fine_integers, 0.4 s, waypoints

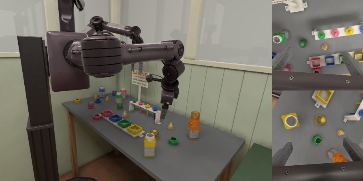R 399 -369 245, 18 40 -90, 58 69 42, 110. L 543 150 329, 0 0 -100, 0 -100 0, 110. Base. Camera -63 -914 518, 48 83 -27, 87 -49 4
39919,-36870,24513,9964,28537,6929,11000,54255,14990,32939,-31399,13,18,11000,0,0,0

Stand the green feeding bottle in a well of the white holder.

40900,-29867,21030,8462,30599,4564,11000,54269,15023,32919,-31402,10,32,11000,-5,-8,0
